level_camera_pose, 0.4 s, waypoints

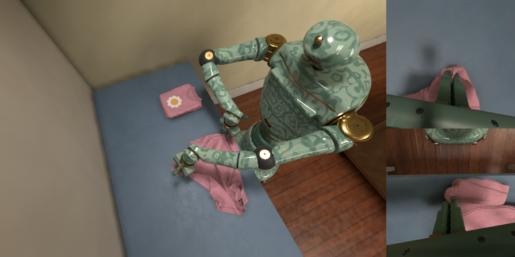R 170 932 442, -1 100 0, 58 0 -82, 3. L -102 942 233, -42 89 -17, -56 -11 82, 3. Base. Camera 971, -2 89 46, 100 2 0
R542733360499600500558500418003 L474735308458589483444489582003 B500500500

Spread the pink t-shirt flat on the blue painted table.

R543733360499600500557500418005 L474736308458589483444489582038
